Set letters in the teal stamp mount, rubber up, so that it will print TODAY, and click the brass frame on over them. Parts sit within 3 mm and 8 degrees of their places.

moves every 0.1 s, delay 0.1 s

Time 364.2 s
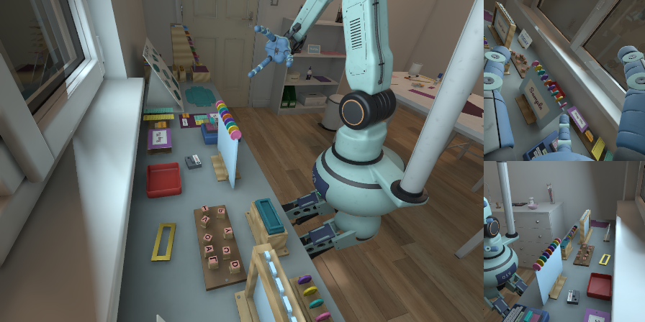C537 R526539451451508413413493549142t500418647i571541647m429541647e576476443

hold
R499495495
R498487487500499499500
R496481472501497496500
R493478456502494492500
R491479445505489488500
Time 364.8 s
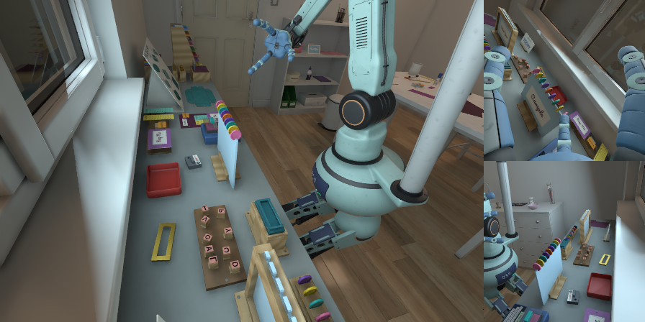C537 R525533442454511412411496546142t500418647i571541647m429541647e579473436

R490483439508485484500
R489487435510484482500
R488491433512483481500
R488496434515483483500
R488500433518483486500
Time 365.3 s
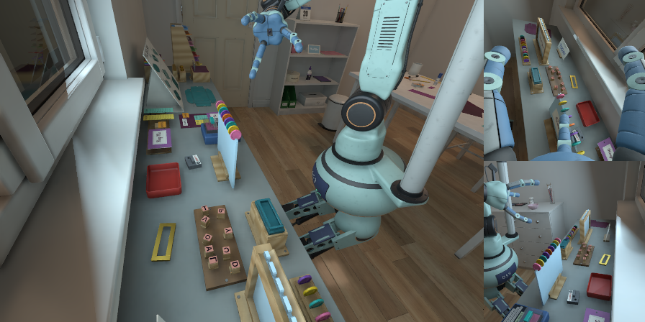C537 R520526407488537408404520521142t500418647i571541647m429541647e591469417

R488505434520484490500
R488511433522485492500
R489520435523485497500
R489527439522486503500
R490536444520487509500
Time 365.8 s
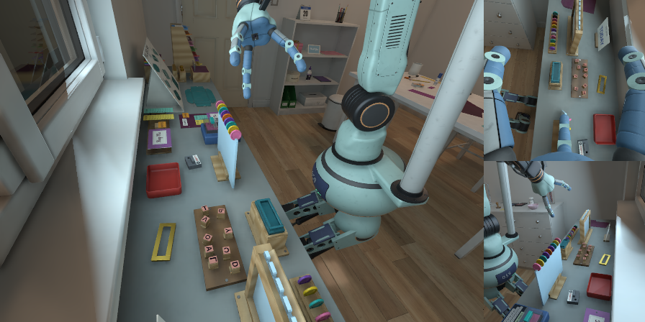C537 R515533372520570432404529502142t500418647i571541647m429541647e589469419

R493546451516489514500
R495555462511492514500
R496559475505495510500
R497557487502497506500
R498552495
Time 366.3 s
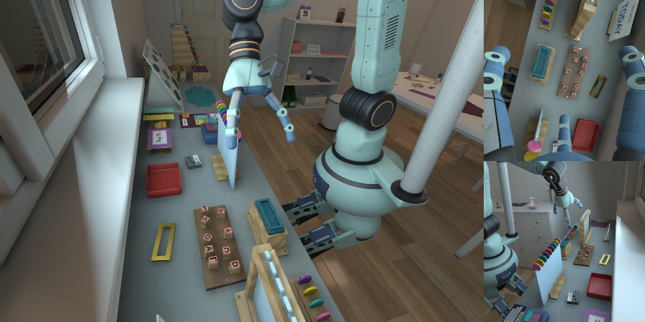C537 R512561352514586451401510490142t500418647i571541647m429541647e578472416

R499541499
R500528500
R500517501
hold
hold
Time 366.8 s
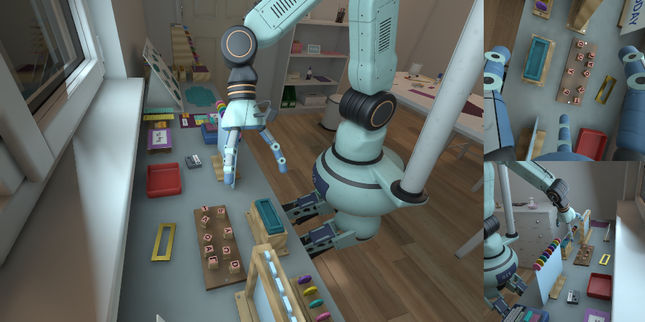C537 R512577351513587452401509490142t500418647i571541647m429541647e571475412

R501500500t500501500i499499500m501499500
Rt500505500i493496501m507496501
Rt500523506i477487506m523487506
Rt500526506i474485505m526485505
Rt500525504i475485503m525485503
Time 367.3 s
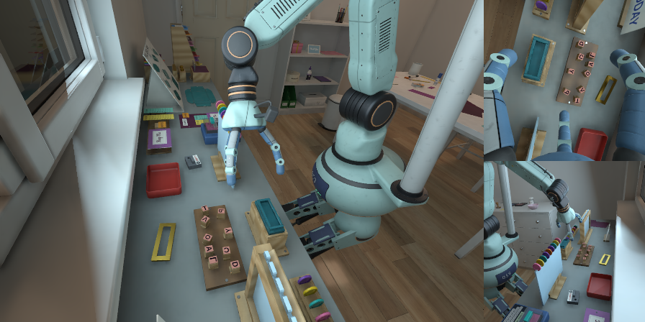C537 R512577351513587452401509490108t500437651i553531651m447531651e571475412

Rt500515501i475486500m525486500
Rt500510499i478487499m522487499
Rt500509498i480489498m520489498
Rt500511496i482489497m519489497
Rt500512495i482490496m518490496
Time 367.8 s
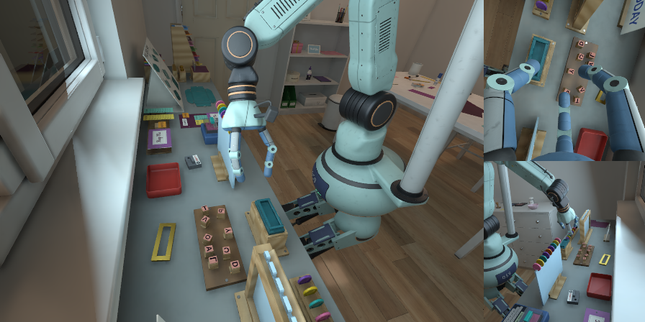C537 R512577351513587452401509490045t500458650i521512650m479512650e571475412

Ri486492496m514492496
hold
hold
R495500496
R491500491502500500500
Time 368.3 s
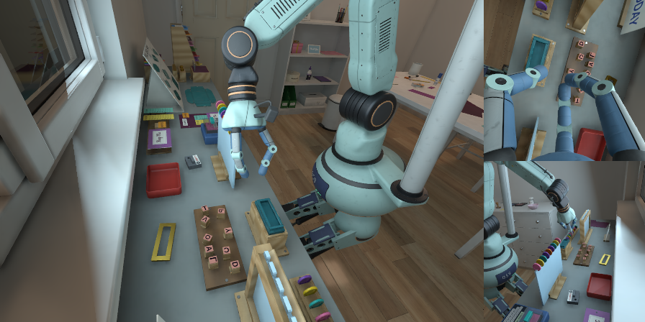C537 R512577351513587452401509490019t500466647i508504647m492504647e571475412

R486505485506498500500
R483511482510496500500
R483522482514494502500
R486531484517493504500
R489536486519492506500
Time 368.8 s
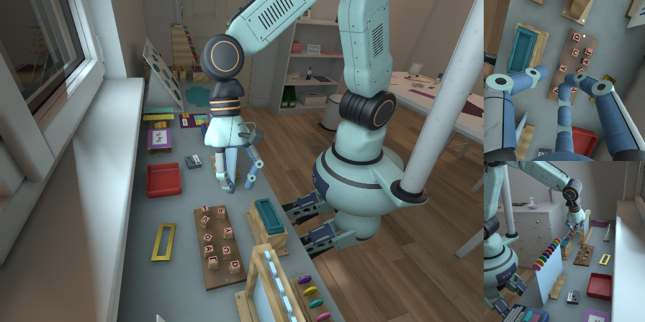C537 R503586343514595472402509484018t500466647i508504647m492504647e558483401

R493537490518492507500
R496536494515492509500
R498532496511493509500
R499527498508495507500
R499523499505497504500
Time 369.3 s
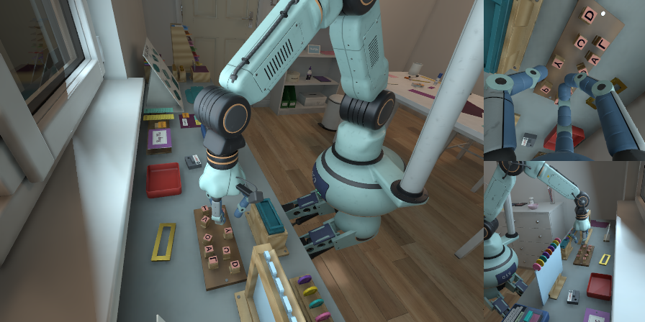C537 R500603340503600497404502472018t500466647i508504647m492504647e553491390

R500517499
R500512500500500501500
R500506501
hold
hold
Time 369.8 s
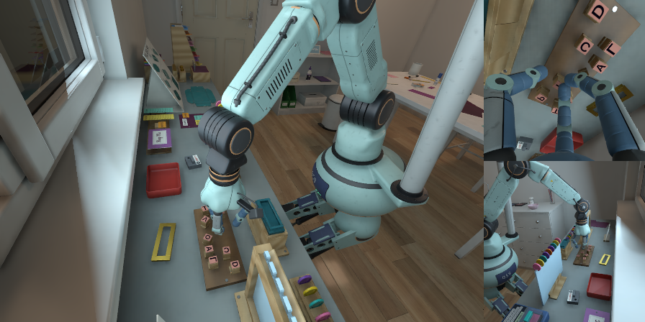C537 R500610340500600500404500471018t500466647i508504647m492504647e551494387

R494498491
R486496482
R480496475500499500500
R478498472
R483502477
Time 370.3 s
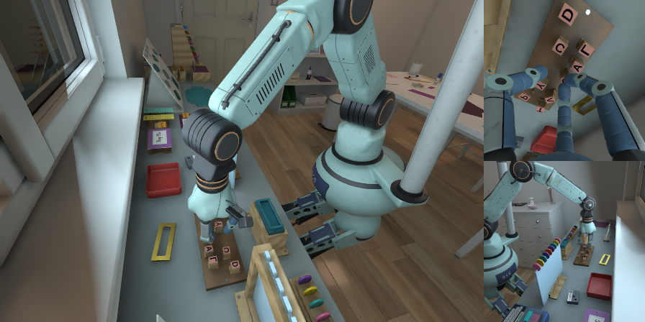C537 R493609330500600500405500470018t500466647i508504647m492504647e547501381

R489506486
R495505494
hold
hold
hold
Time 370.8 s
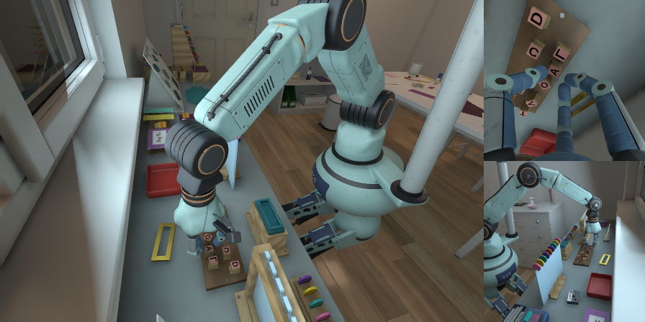C537 R490611326500600500405500470018t500466647i508504647m492504647e545505378

R500506501
R500512501500499500500
R500513501
R500511500
R500508500
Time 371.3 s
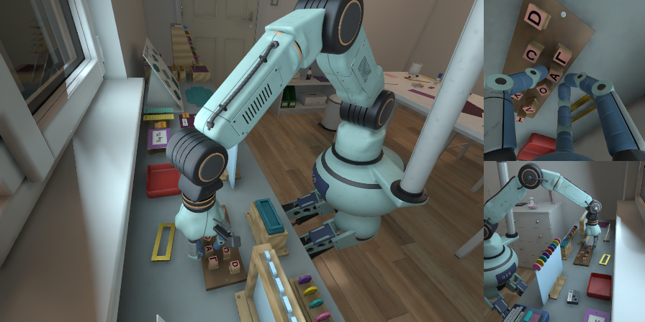C537 R490615326500600500405500469018t500466647i508504647m492504647e544506378

R500505500
hold
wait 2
Rt500502500
hold
hold
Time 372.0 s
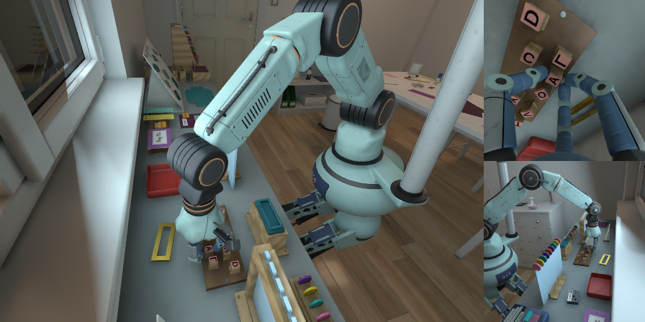C537 R490617326500600500405500469018t500468647i508504647m492504647e543507377

Rt500502500
hold
Rt500502500
Rt500502500
Rt500502500
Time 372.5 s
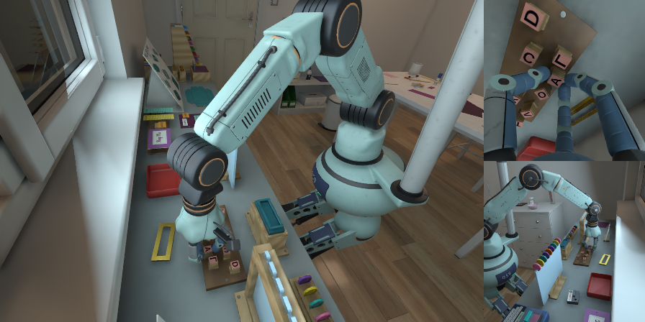C537 R490617326500600500405500469016t500470647i508504647m492504647e543507377

Rt500502500
Rt500502500
Rt500502500
Rt500503500i499499500m501499500
R500498500
R500489500t500503499
R501479500500498500500
R506470502500485499500
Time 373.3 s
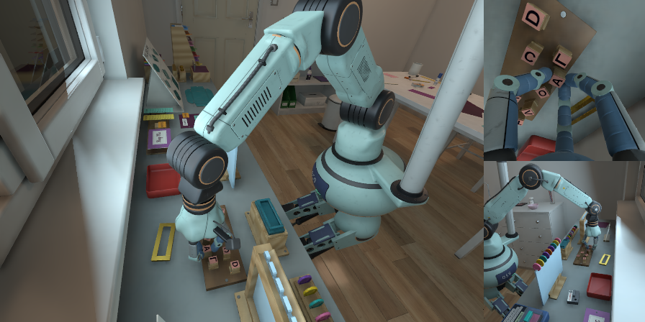C537 R490614326500600500405500469014t500473647i508505647m492505647e545505378

R512465505500471498500i498499499
R514470506500460497500
R515480507500455497500
R517486507499452496500
R519487507498451496500
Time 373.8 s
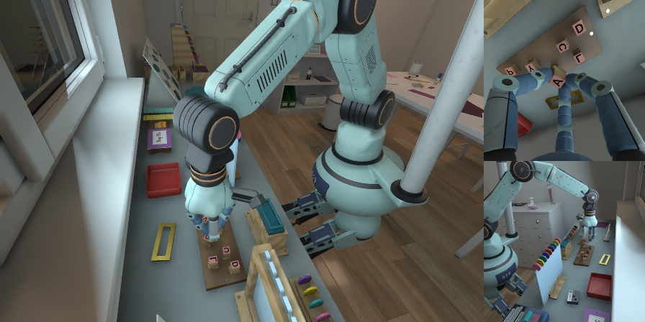C537 R496600329503600501436503423014t500473647i507505647m492505647e550497382

R519489508498452496500
R519492508497452496500
R520493508497451496500
R520494509497452496500
R521496509496453495500
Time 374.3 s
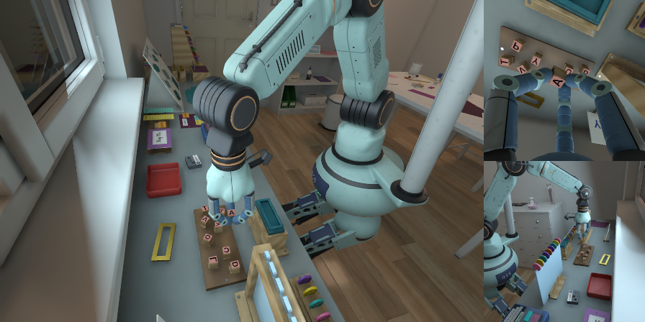C537 R507594333509600502523500403014t500473647i507505647m492505647e555491387

R521497509495453495500
R521498509494452495500
R522499509494452495500
R522500509494451495500
R522501509493453495500
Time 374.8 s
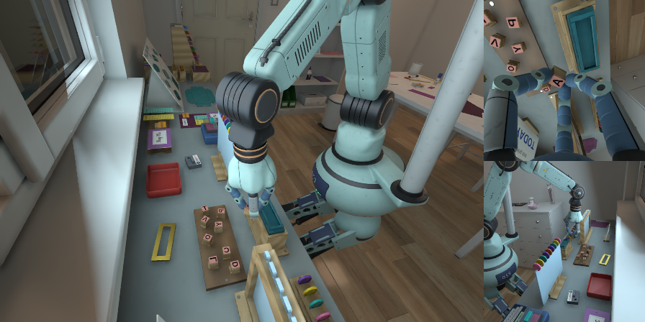C537 R518593338515599504590488458014t500473647i507505647m492505647e560486391

R523503510493459495500
R524506510495467496500
R519509508497480497500
R512511505499491498500
R505507502
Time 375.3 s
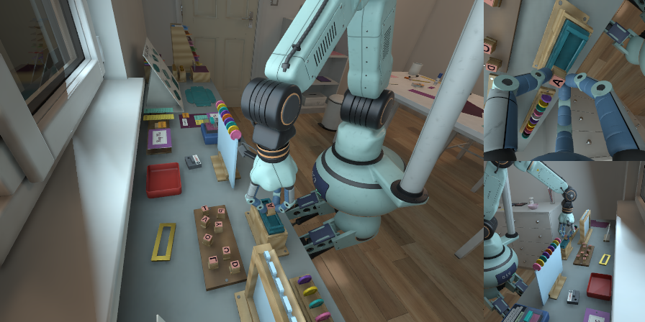C537 R531596344520598506594479526014t500473647i507505647m492505647e564482394

hold
hold
R500504500499499499500
R499507499499497498500
R498505499
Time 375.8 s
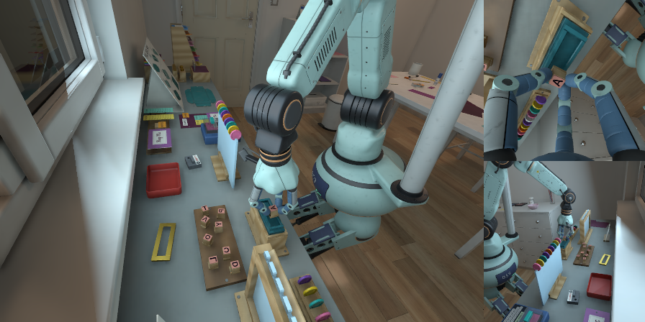C537 R532598344521598506594479528014t500473647i507505647m492505647e563483393

R498502499499499501500
R501503501498500507500
R504505502497500512500
R505504501497500511500
R503503501498500508500
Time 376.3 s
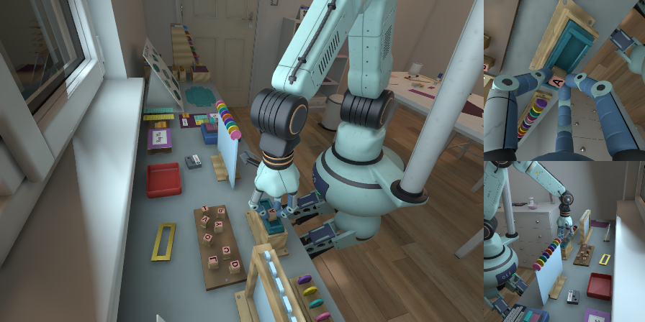C537 R532600344513599503594487530014t500473647i507505647m492505647e565481394

R501502501499500504500
hold
hold
Rt500499499
hold
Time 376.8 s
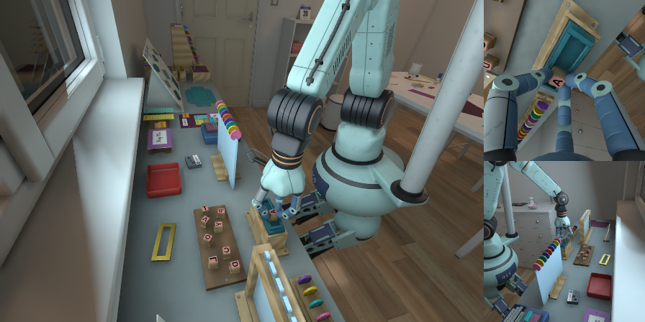C537 R532601344505600501595495531014t500473647i507505647m492505647e568480396

hold
Rt500498500
Rt500498500
Rt500497500
Rt500497501
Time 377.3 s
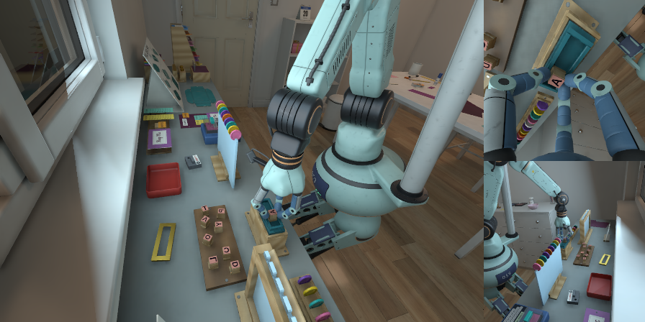C537 R532601344505600501595495531015t500470646i507504647m492504647e568480396

Rt500497501
hold
hold
R501499500t500499500
R502497500
R501488499
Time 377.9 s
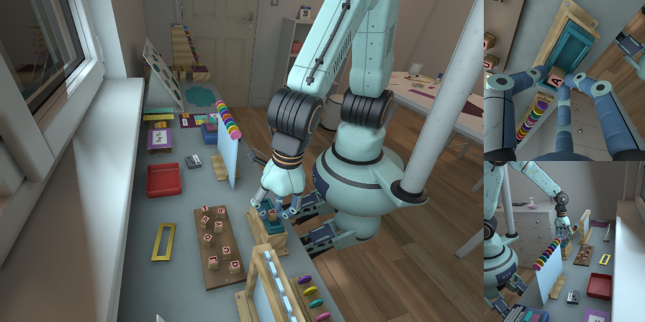C537 R533600344505600501595495531018t500466647i507504647m492504647e568480396

R496481495
R483484480499501501500
R469492464499501502500
R464506457500501503500
R465517458500501503500
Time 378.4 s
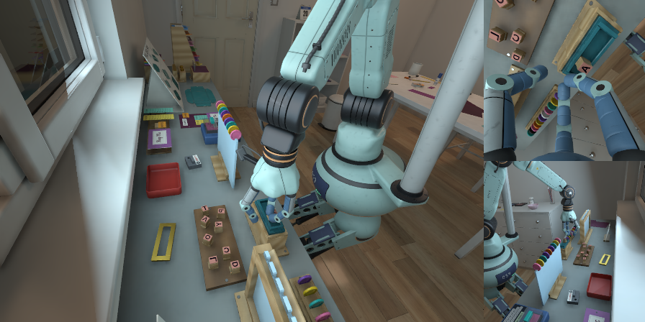C537 R522595331503600501596497529018t500466647i507504647m492504647e564484389

R472527466499501503500
R481532477
R489529487499501502500
R495522495
R499512499
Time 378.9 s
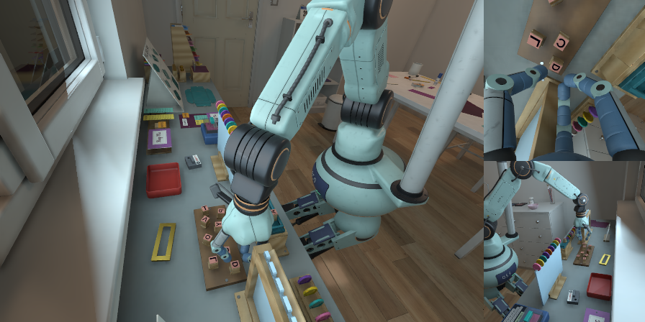C537 R512608320500600500596500528018t500466647i507504647m492504647e556495378

hold
hold
R501507500
R500513500
R500514500
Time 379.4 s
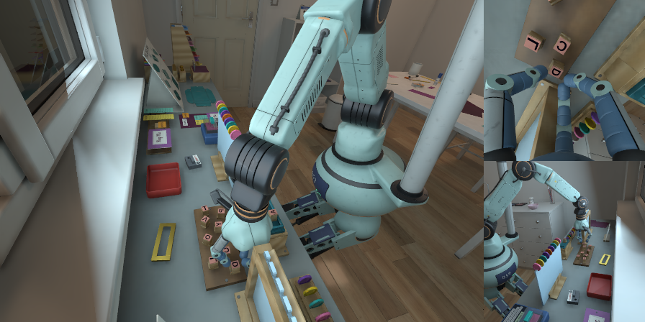C537 R512613320500600500596500528018t500466647i507504647m492504647e554498376

R500511500
R500508501
R500505500
hold
R500500500
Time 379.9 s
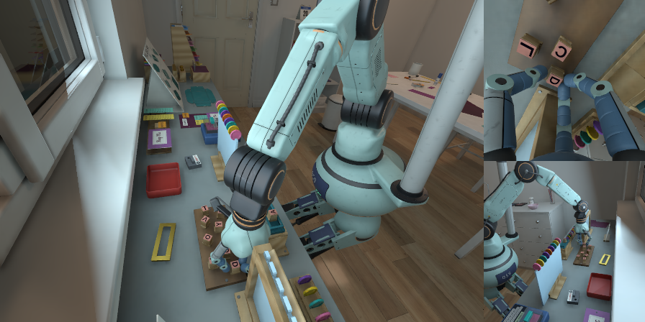C537 R513617320500600500596500528018t500466647i507504647m492504647e553499375

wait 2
Rt500502500
hold
Rt500502500
Rt500502500
Rt500502500
Rt500502500
Rt500502500
Rt500503500
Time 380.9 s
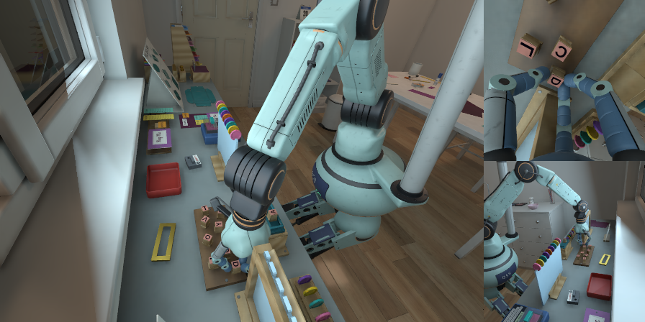C537 R512617320500600500596501528015t500470647i507504647m492504647e553499375

hold
Rt500503500
Rt500504499
hold
R500498500
R500489500
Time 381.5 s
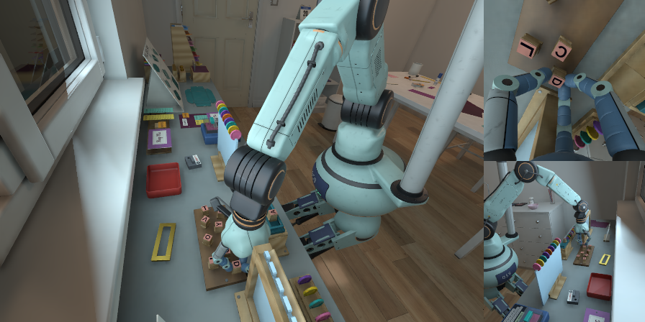C537 R512617320500600500596501528013t500473647i507505647m492504647e553499375

R500476500
R501460501
R502448502501500499500i500499500
R503441504502500497500m500499500
R504439507502500496500
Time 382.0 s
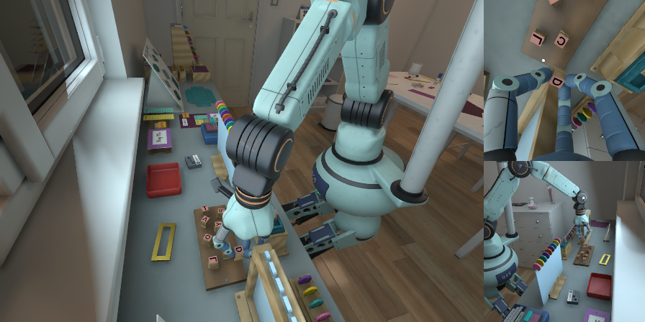C537 R513600320500600500596500528014t500473647i507505647m492505647e558492380

R506441510502500495500
R508442512502500495500
R511443517502500495500
R514449524502500495500
R520465534501500495500
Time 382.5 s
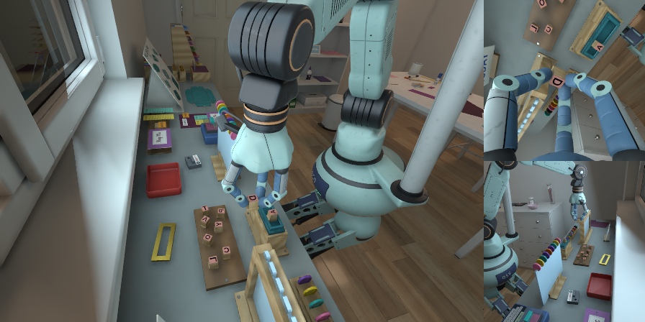C537 R518565328508600503596491527014t500473647i507505647m492505648e567481393

R525488540501500495500
R523517537502500495500
R518542529502500495500
R510555519501500496500
R507559513501500496500
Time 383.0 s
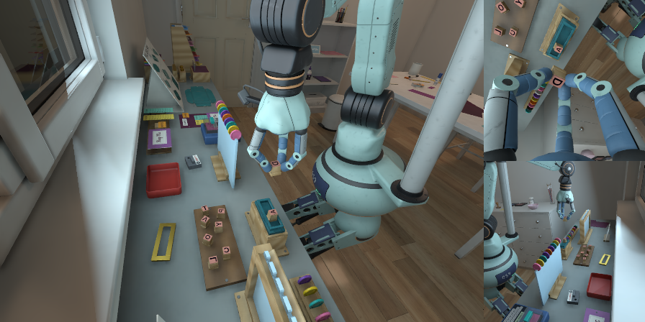C537 R528567345516599505595483527014t500473647i507505647m492505648e573476403

R504553507
R502546504
R501533502
R500523500
R500511500
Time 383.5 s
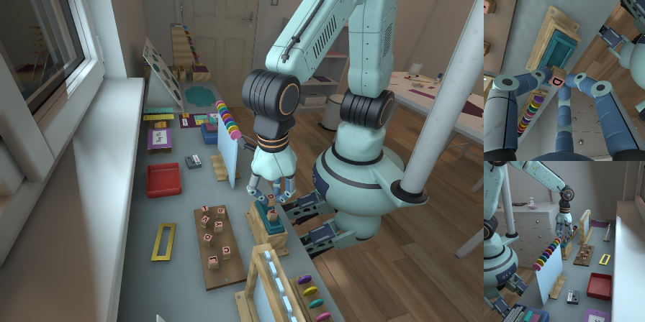C537 R530595349520598506594479527014t500473647i507505647m492505648e565481396

R500503500
hold
hold
R500503500500499498500
R500507500500498497500
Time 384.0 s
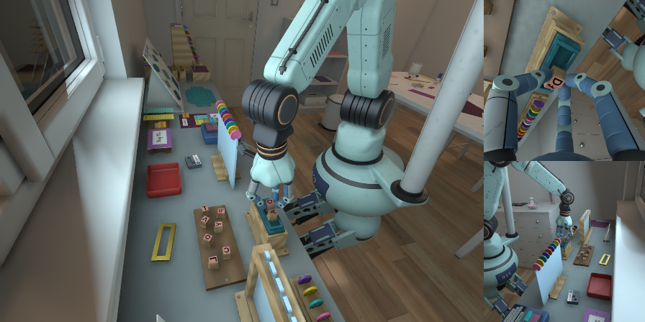C537 R530597349519598506594480527014t500473647i507505647m492505648e564481396

R498506499
R498502499499500501500
R501503500498500507500
R504505500497500512500
R505504499497500511500
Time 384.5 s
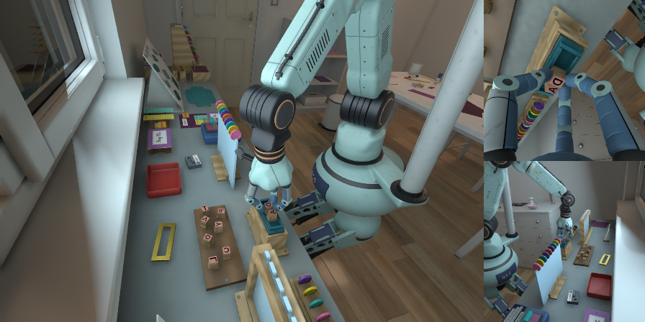C537 R530600349518598505594482529014t500473647i507505647m492505648e564482396

R504503499498500508500
R502502499
hold
hold
hold
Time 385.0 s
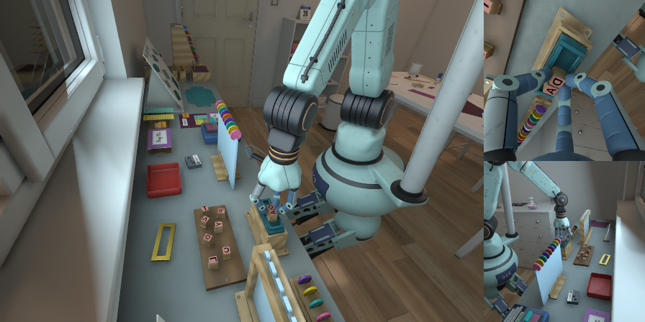C537 R531601348506600501595494529014t500473647i507505647m492505648e568479398

Rt500499500
hold
hold
Rt500499500
Rt500499500
Rt500499500
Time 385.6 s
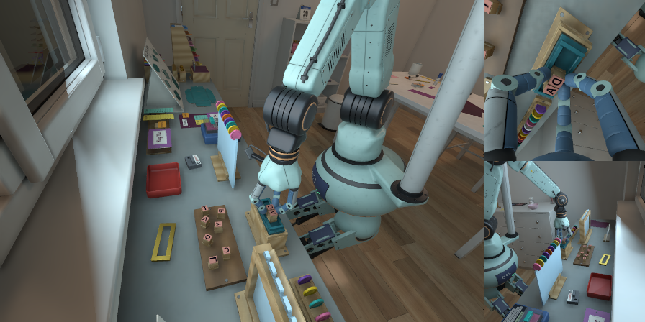C537 R531601348506600501595494529015t500471647i507504647m492504648e568479398

Rt500499500
hold
Rt500499500
Rt500499500
Rt500499500
Rt500498500
Rt500497500
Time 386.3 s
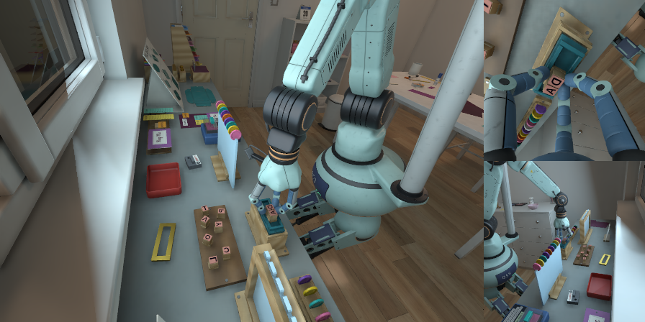C537 R531601348506600501595494529016t500469647i507504647m492504647e568479398

R501499500
R502496501
R500488501
R494481500
R475484497499503501500
R455493495499505502500
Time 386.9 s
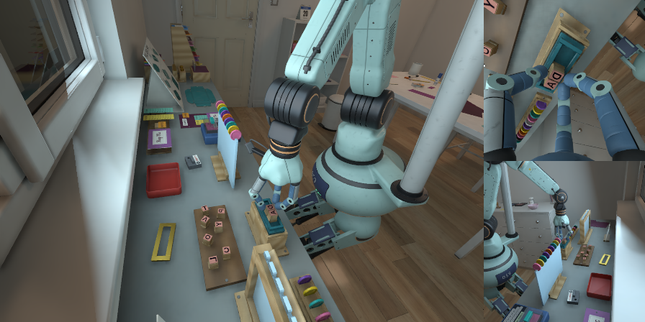C537 R531596348506600501595494529018t500466647i507504647m492504647e570478400

R446506495500506503500
R447517495500507503500
R458527496500507503500
R472532497500505503500
R485528498499503503500
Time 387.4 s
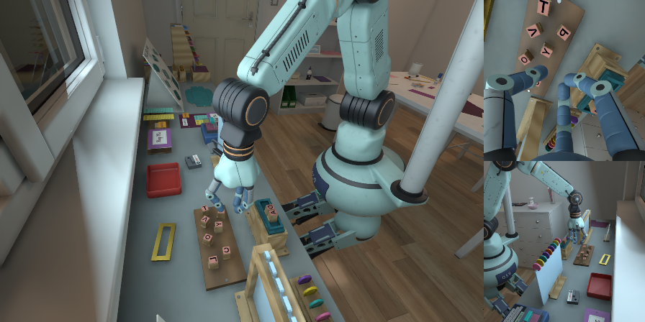C537 R506601346502600500598498518018t500466647i507504647m492504647e557487393

R494521499
R499511500
hold
hold
hold
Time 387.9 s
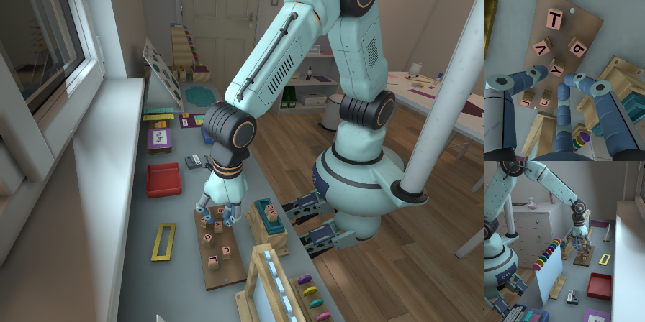C537 R502610345500600500599500516018t500466647i507504647m492504647e552492390

R500506501501501500500
R500512501
R500514500
R500511500
R500508501
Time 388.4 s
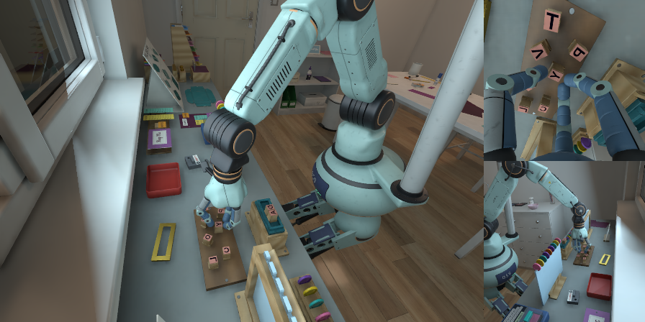C537 R502614345500600500599500515018t500466647i507504647m492504647e550493389

R500505501
R500502500
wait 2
Rt500502500m501500499
hold
Rt500502500
Rt500503500
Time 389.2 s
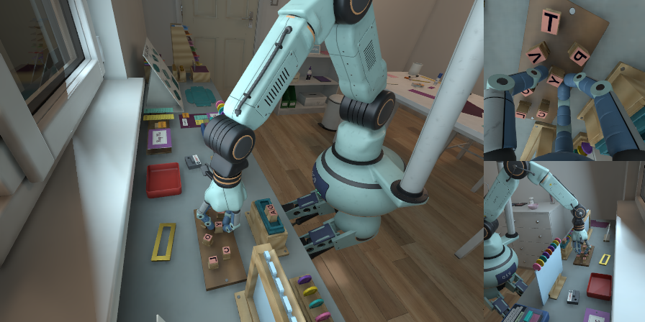C537 R502617345500600500599500515016t500468647i507504647m492504647e550494388

hold
Rt500503500
Rt500503500
hold
Rt500504499
Rm501500500
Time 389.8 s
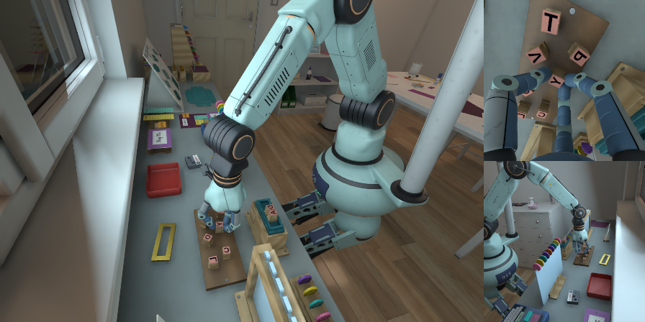C537 R502617345500600500599500515014t500472647i507504647m492504647e550494388

Rt500504499m502500500
Ri501500500m502499499
R500499500t500502499
R500490500m501499499
R500478500i499499500m500499500
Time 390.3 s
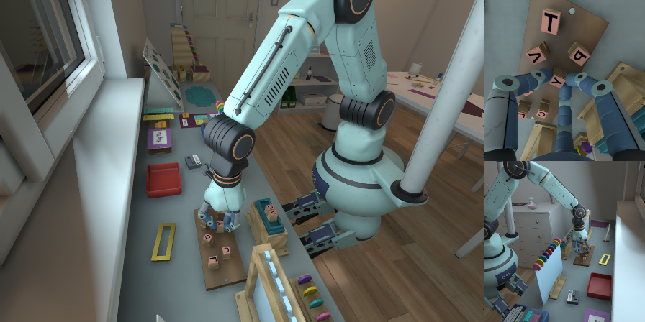C537 R502615345500600500599500515014t500473647i508505647m493505647e550494388

R502464500500500499500i499499499
R504452499501499498500
R506445498502498497500
R509443497502497496500
R513445497503497495500
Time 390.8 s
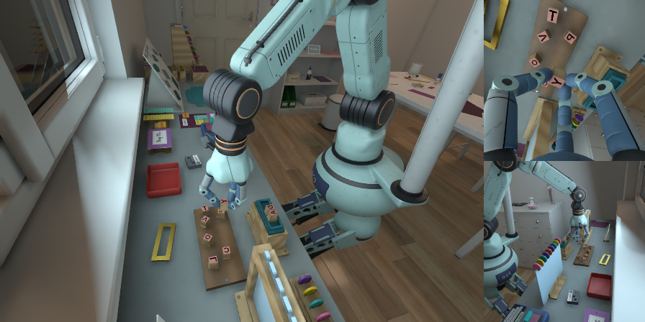C537 R504592345502600502599497517014t500473646i508505647m493505647e557486393

R518447496503497494500
R527454493503497495500
R536464492503497495500
R542489491504496495500
R543516490504496495500
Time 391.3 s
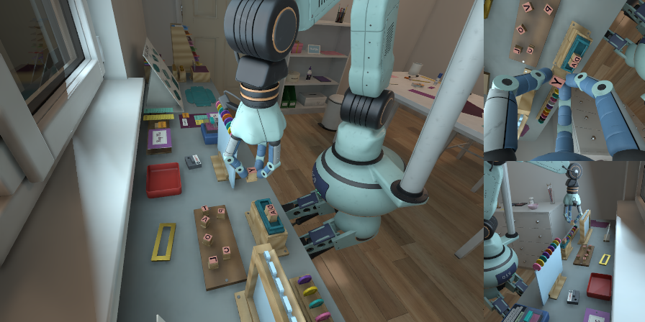C537 R521569341511599509596487523014t500473646i508505647m493505647e569479398

R534536492503497495500
R523547494503498495500
R513548497502498497500
R507542498501499498500
R503530500
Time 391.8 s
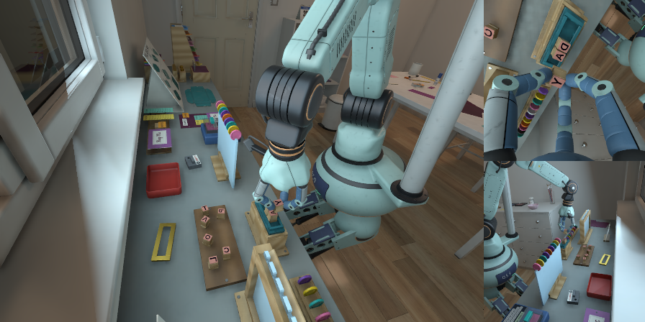C537 R533591339517597514594479526014t500473646i508505647m493505647e565483390

R501520500
R500510500
hold
hold
R499502501499500499500
